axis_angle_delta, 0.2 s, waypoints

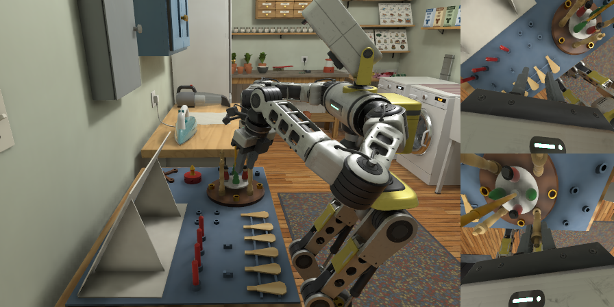R 380 -99 141, 0 0 -100, 26 -96 0, 17. L 413 195 218, 22 -26 -94, -77 -64 0, 33. Base. Camera 461 1005 562, -1 -94 -35, -100 1 0

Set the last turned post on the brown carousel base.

right position: -0.2 0.1 -0.9; rotation: 0.94 0.35 -0.01 0.4; gripper: 0.0
base: 0.0 0.0 0.0
